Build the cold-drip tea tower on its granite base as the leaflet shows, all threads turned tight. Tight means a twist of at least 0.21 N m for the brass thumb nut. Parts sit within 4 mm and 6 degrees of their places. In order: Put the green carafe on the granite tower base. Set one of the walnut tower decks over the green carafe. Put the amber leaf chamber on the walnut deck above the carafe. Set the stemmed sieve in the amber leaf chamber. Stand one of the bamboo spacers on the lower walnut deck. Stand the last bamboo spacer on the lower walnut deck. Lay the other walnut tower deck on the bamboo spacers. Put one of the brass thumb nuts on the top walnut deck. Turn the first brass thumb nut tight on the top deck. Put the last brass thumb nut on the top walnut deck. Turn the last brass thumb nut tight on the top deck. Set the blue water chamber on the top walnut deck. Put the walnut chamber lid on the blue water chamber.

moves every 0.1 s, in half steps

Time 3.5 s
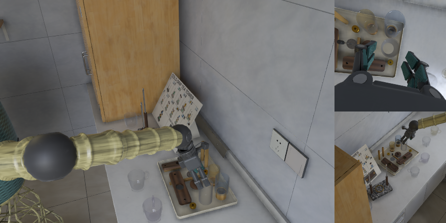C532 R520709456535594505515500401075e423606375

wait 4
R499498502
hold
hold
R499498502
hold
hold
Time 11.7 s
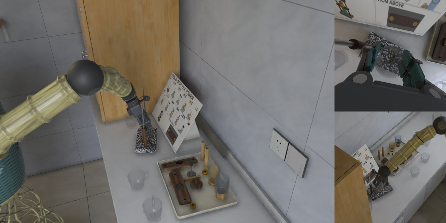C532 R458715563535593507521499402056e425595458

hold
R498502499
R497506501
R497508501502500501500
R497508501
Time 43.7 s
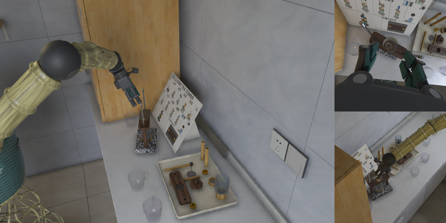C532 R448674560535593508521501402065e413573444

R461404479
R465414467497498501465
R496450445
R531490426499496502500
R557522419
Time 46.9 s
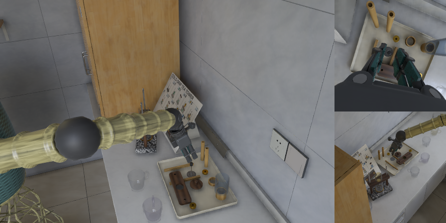C532 R512713496533594512533500406030e432610397

hold
hold
R502512501
R508528501
R514544503
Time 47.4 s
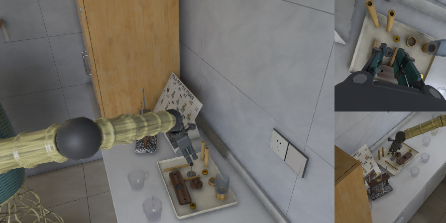C532 R513716496533594512533500406030e433611398

R516548504
R513538505
R507526503500500500500
R503512503
hold
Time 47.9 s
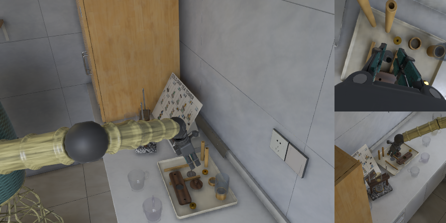C532 R516725497532594512533500406030e436617401

hold
R500498500500500500478
hold
hold
hold
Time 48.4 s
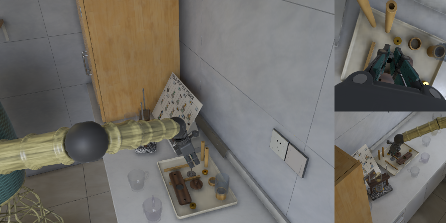C532 R516725497533594512533500406013e436617401

hold
hold
R497486501
R497466501
R497440503
R492422505
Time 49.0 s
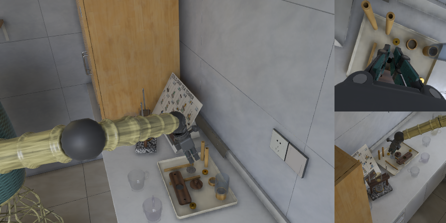C532 R515716497533594512533500406013e434614400

R479410511500502500500
R466406517
R452412524
R438422532499502502500
R427436538
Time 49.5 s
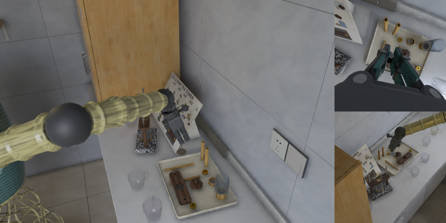C532 R503692503533594512532501405013e428600398

R421448544500504500500
R416456547
R413458548499502502500
R414460546499502502500
R414460546499504502500
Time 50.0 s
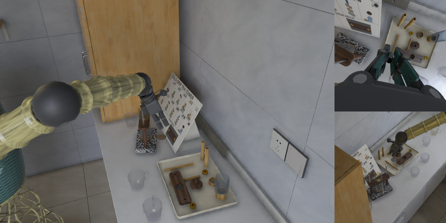C532 R480681516533594511529500404013e422587403

R413460548
R413460548500502500500
R415460549500502500500
R419460550499504502500
R422460558499504502500
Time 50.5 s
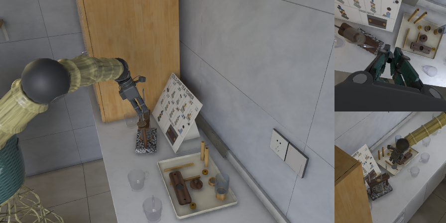C532 R457669529533594509526500403013e415575412

R427460566500504500500
R443466576500504500500e487478566
R464470587
R503484591499504502500
R536496589
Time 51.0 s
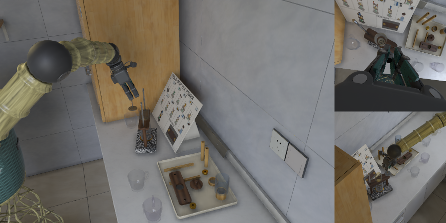C532 R448662552533594507522499403013e412570432

R549510579503502499500
R549520562503502499500
R538524534
R527524513
R513514501
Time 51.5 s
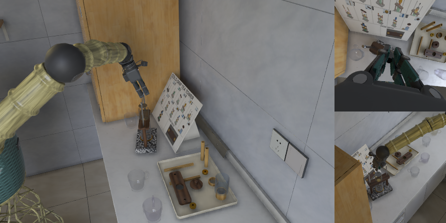C532 R458667563533594507521500402013e416578446

hold
hold
R500500500
hold
hold
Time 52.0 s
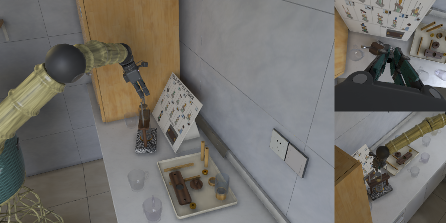C532 R459668563533594508521500402013e417578446

hold
R501500498
hold
hold
hold
hold
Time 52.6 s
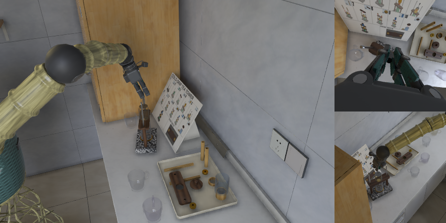C532 R459668563533594508521500402013e417578446

R499500502500500494500
R500498504504500484500
R500500504505500482500
R499504502502500490500
R502510501
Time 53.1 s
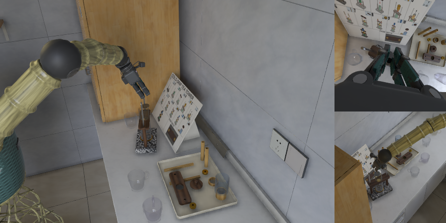C532 R459668563543590509521500402013e414575447

R502512501
R500512500
R498508499
hold
R500500500
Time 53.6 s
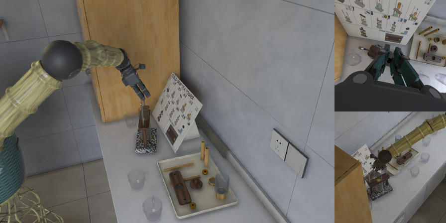C532 R459671563542590509521500402013e415575448

hold
hold
hold
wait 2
R500512500
R500528500
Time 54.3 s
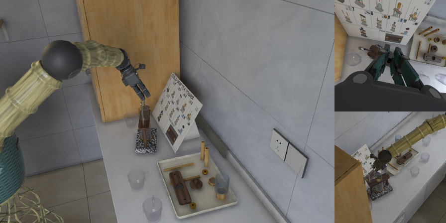C532 R459671563543590510521500402013e415575448

R499550502
R503568503
R503552503
R498526499
R498510499
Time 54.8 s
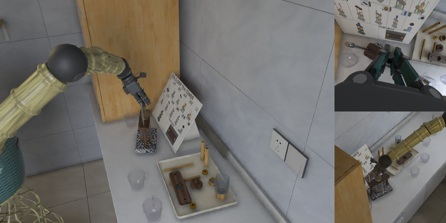C532 R459682563542590509521500402012e417579451

R502508501501500498513
hold
R504508501500500500500
hold
hold
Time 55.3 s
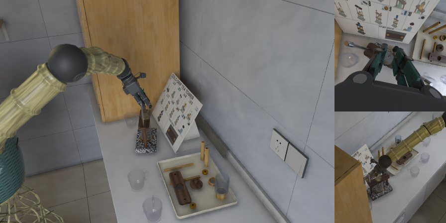C532 R459682563542590509521500402025e417580451

hold
hold
hold
hold
R500494500
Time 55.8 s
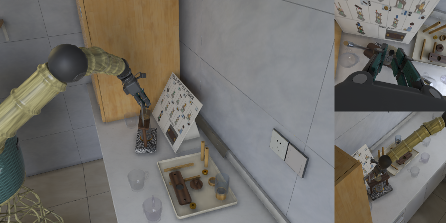C532 R459683563542590509521500402025e417580451

R498484499501500498540
R500476500501500498540
R502474501502500501540
R502484501502500501533
R502494501500500500500
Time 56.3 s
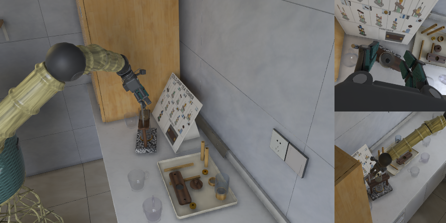C532 R459678563542590510521501402070e416578449

hold
hold
hold
hold
R494488498
R486470497
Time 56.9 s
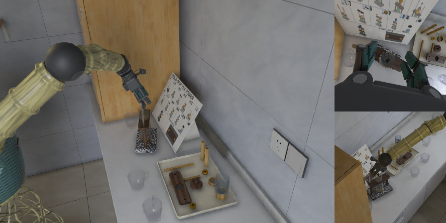C532 R459677563542590510521500402072e416577449

R477446493500498500500
R475432486497496501496
R494436472494486504500
R521456461493476508492
R551494457491470512500
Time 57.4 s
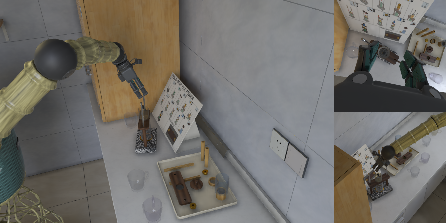C532 R457662558539591511531498405064e414573438

R570528458489468511496
R578546464490466509500
R579552462490466509496
R580554460492468510500
R582554461490468509497
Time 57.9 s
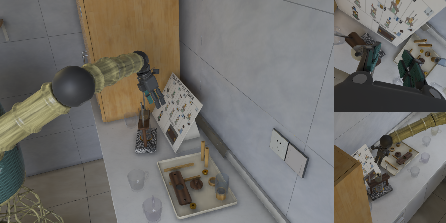C532 R478673546526596513560494420056e427590428

R581554463490468509500
R578554464490468509496
R582552461490468509500
R582552461490468509496
R581554463490468509500
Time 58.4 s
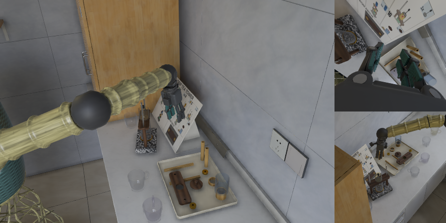C532 R500688535513599509582495443044e436609427

R578554464491468507496
R579554462491468507500
R579552462490468509497
R575548467491470507500
R565542471492474505500
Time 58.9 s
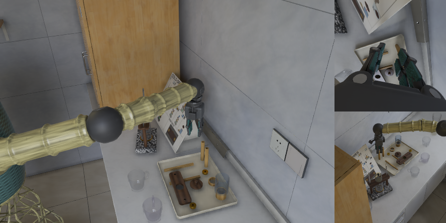C532 R522703525502600503595499470037e441627435

R547530478494480504500
R529520486495488502500
R515508495498494499500
hold
hold
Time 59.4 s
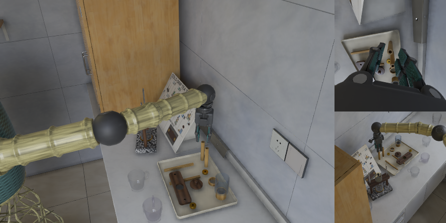C532 R530708521499600500598501481037e442634441

R498498499
R500502500
R500510500498500499500
R498520499
R498536499
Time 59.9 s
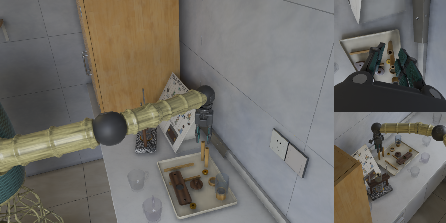C532 R530710521500600499598500480037e442635441

R500548500
R500550500
R499542502
R499528502
R499520502
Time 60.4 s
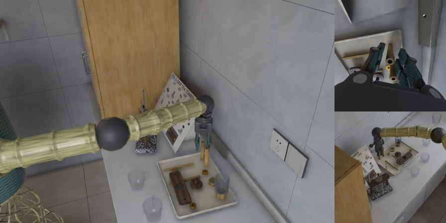C532 R530722521500600499598500480037e443641442

R500512500
hold
hold
R497498501500500500471
hold
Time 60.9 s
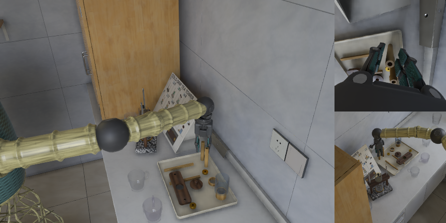C532 R530723521500600499598500480037e443641442

hold
R500498500
hold
hold
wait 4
R498498499
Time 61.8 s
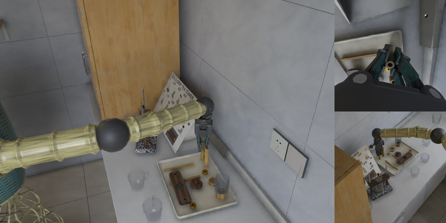C532 R530723521500600500598500480013e443641442

hold
hold
hold
R500484500
R500464500
R497438501
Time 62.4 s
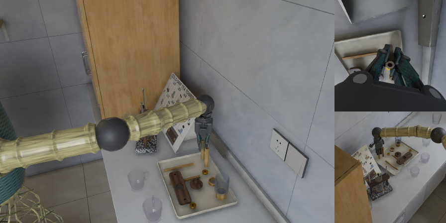C532 R530719521500600500598500480013e443639441

R492420503
R480410514500502500500
R464410527500504500500
R447420542500504500500
R437432553500504500500
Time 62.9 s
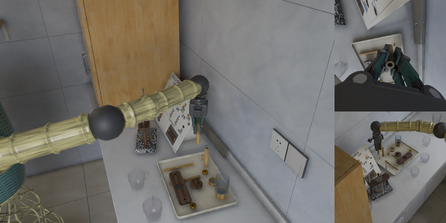C532 R522697527500600500598500478013e440626440

R431440557500504500500
R429440556501506503500
R429440556501506503500
R430440554502504501500
R430440554502504501500
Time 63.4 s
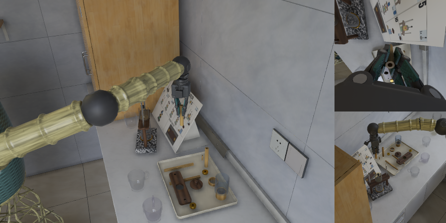C532 R505682541500600500597500474013e437613442

R429440556502504501500e479454522
R429442556500504500500
R431440557500506500500
R431440557502506501500
R430442554502504501500
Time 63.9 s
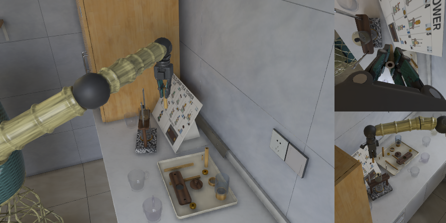C532 R484664558501600501595500469013e431602449

R430440554502504501500
R429440556502504501500
R429440556502504501500
R429444556500506500500
R435452552500506500500
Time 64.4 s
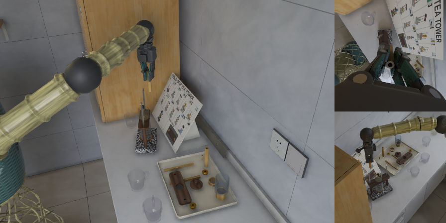C532 R465648573501600502594500465013e423592459

R441468546
R463496529502502501500
R485518511
R499520502
hold
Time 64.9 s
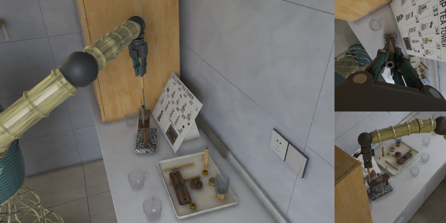C532 R457647580500600503593501463013e421590463

hold
hold
hold
R501504498
R499508497501500498500
